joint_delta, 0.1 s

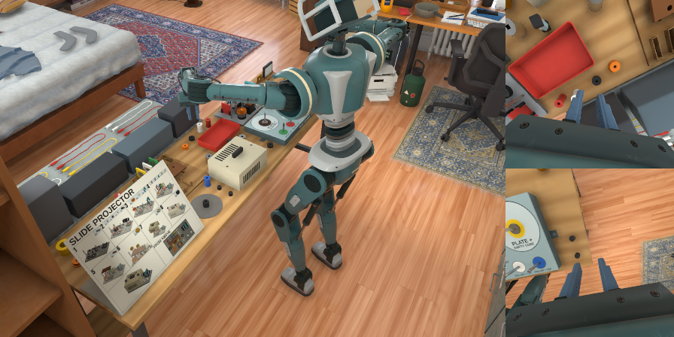R joints 73 85 -79 101 -93 84 1, 390 -473 151, 0 0 -100, 26 -96 0, 31. L joints 100 50 -117 84 98 -71 3, 518 324 128, 0 0 -100, 48 88 0, 24. Torso joints 446. Base. Camera -797 1195 1201, 55 -51 -67, -69 -73 -1

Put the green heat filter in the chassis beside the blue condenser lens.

L501558490487497503515500 B500500500
